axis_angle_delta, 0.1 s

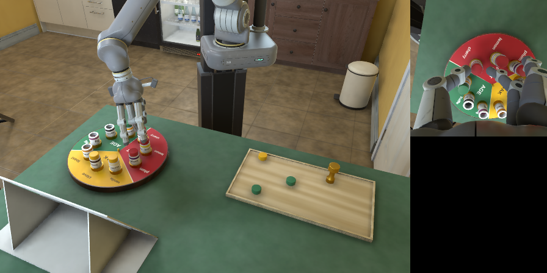R 375 -394 107, 10 19 -98, 97 -24 5, 33, tips 0 -29 175, 30 99 174, 0 27 177, -30 99 174. Base. Camera 1351 -338 769, -78 14 -60, 18 98 -1

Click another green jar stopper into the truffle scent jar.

position: 2.6 4.0 0.5; rotation: -0.23 0.72 0.66 0.4; gripper: 4.1; thumb: 0.0 -0.4 0.0; index: 0.0 1.7 -1.1; middle: 0.0 0.4 0.0; ring: 0.0 2.0 -1.2
base: 0.0 0.0 0.0
